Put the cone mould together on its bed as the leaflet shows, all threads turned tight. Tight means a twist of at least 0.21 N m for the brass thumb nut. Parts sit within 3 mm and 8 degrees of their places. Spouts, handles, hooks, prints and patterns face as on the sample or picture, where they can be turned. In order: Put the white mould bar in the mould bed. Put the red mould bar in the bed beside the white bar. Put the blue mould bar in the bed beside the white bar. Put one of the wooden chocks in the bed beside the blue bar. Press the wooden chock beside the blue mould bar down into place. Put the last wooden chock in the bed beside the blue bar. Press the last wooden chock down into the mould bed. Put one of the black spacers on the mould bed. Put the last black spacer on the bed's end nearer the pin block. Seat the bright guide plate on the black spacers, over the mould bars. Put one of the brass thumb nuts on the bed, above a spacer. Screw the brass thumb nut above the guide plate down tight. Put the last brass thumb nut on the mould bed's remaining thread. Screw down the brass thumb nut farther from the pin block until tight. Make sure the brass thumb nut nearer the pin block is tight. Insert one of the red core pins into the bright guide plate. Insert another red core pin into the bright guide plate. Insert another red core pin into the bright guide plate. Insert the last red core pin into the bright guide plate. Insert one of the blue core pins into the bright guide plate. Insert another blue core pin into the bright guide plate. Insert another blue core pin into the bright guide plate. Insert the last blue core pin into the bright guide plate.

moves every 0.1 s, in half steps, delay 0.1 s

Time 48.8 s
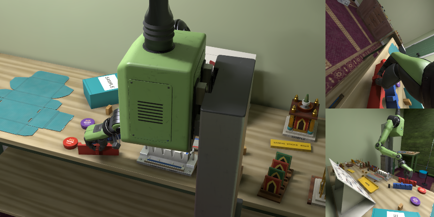C535 R439787588501594534402494519000t514536624i517556625m506545563r490543556e529716554

hold
hold
hold
Rt507529487
hold
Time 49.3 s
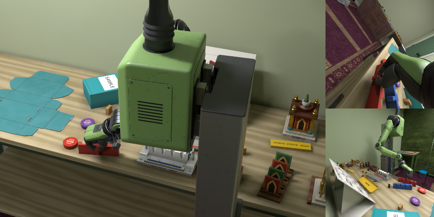C535 R439787588501594534402494518000t515536623i517557625m506545563r490543556e529716554

hold
hold
hold
R500478502
R500456506500504500500
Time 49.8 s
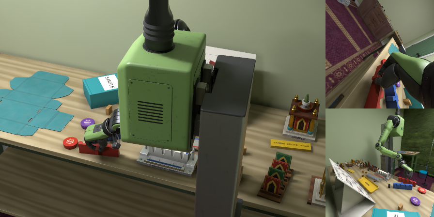C535 R439787588501594534402494518000t516536624i517557625m506545563r490543556e529716554

R498444524498516500500
R501440540496526498500
R501444546496532498500
R505450546498536496500
R507458542498536496500
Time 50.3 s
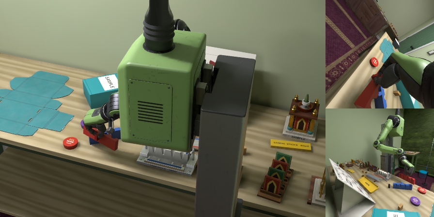C535 R439773595507595531407495535000t521537624i517557625m506545563r490543556e530710564

R509464540498536498500
R513472536498536500500
R515478536498536498500
R515484534500534498500
R517486534500534498500
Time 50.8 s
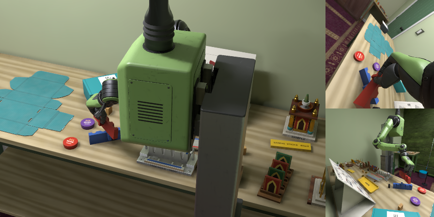C535 R443765605518595525424498565000t521537624i517557625m506545563r490543556e526707571

R516488530500536498500
R516490530500536498500
R516492530500536498500
R518492530500536498500
R518492530502534500500
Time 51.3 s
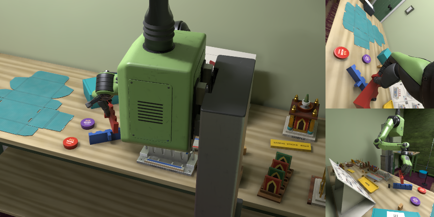C535 R448763613526595517449499586000t521537624i517557625m506545563r490543556e521707574

R516492530502534500500
R518494528502536498500
R518494526502536498500
R518496528502534498500
R518494528502534498500
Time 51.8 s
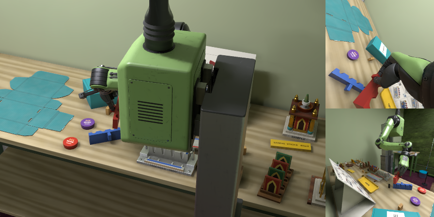C535 R452761621531595508481498598000t521537624i516557625m506545563r490543556e515707575

R518494526502536498500
R518494524504536498500
R520494524504534498500
R520494526504534498500
R520492524504536498500
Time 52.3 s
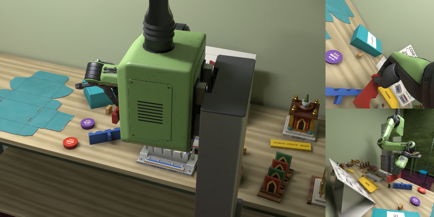C535 R457760627534594499514496599000t521537624i516557625m506545563r490543556e507706577

R520492522504536498500
R518492520504532498500
R518494518504530498500
R518494516504526498500
R514494512502520498500
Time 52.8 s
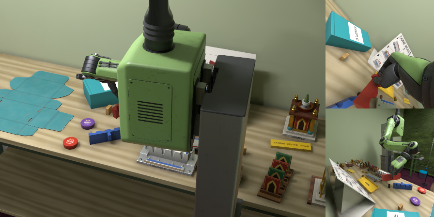C535 R462759633534594492544491589000t521537624i516557625m506545563r490543556e500705579

R510494508502514498500
R506496504502510498500
hold
hold
hold
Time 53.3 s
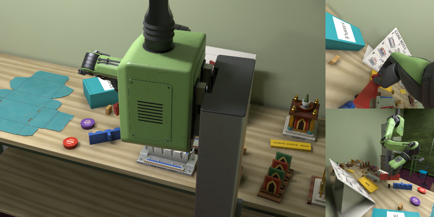C535 R465758635534593489555489583000t521537624i516557625m506545563r490543556e497703580

hold
hold
B504500500
B510500498
B517500497
B524500495
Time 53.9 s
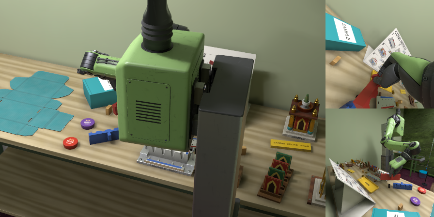C535 R463758635534593489555489583000t521537624i516557625m506545563r490543556e495703581

R496500500 B532500494
B538500492
B544500491
B549499490
B555499489
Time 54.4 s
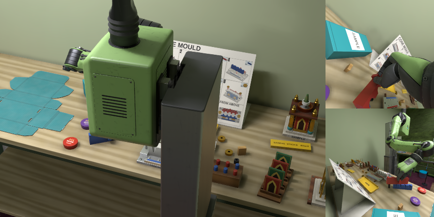C535 R448758641534593488557489581000t521537624i516557625m506545563r490543556e480703585

B559499490
B563499490
B566499488
B569499488
B570499488
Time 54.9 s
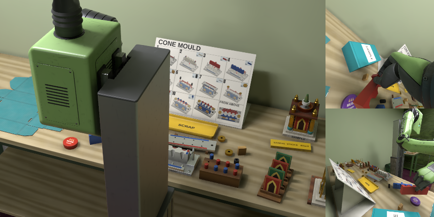C535 R423758653533593487561489579000t521537624i516557625m506545563r490543556e454703595

B572499487
B572499487
B572499487
B571499487
B569499487
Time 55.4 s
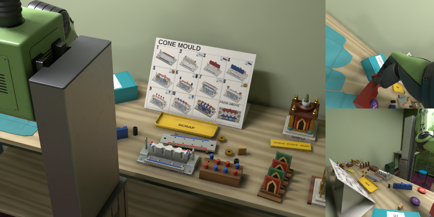C535 R394758667533593485565489575000t521537624i516557625m506545563r490543556e422703608

B567499488
B564499488
B560499489
B555499490
B550500492
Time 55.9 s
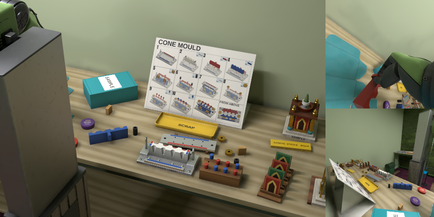C535 R369758681532593483568489572000t521537624i516557625m506545563r490543556e394703621

B545500493
B539500492
B532500493
B525500495
B519500496
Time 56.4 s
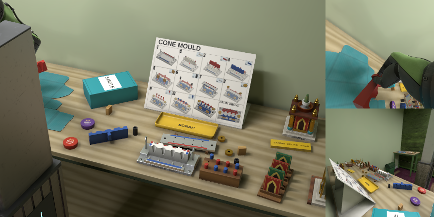C535 R353758691532593483570489571000t521537624i516557625m506545563r490543556e376703630

B512500497
hold
B500500495
B499500488
B500500478
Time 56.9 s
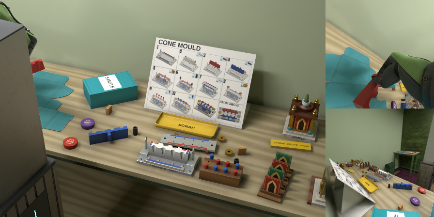C535 R352758692531593482571489570000t521537624i516557625m506545563r490543556e372703632

R500500502500502500500 B500500470
B500500462
B500500455
R501498497 B500500448
B500500441
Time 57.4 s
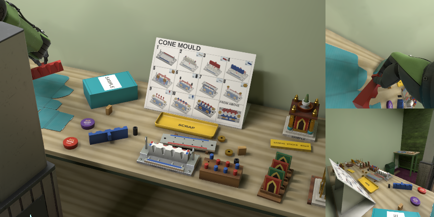C535 R375758692529593478580489559000t521537624i516557625m506545563r490543556e384703630

R502498499 B500500436
B500500431
B500500427
B500500424
B500500420
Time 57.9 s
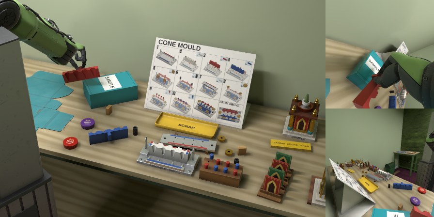C535 R417758683522593471593489536000t521537624i516557625m506545563r490543556e409703622

R500498497 B500500418
B500500418
B500500417
B500500418
B500500420
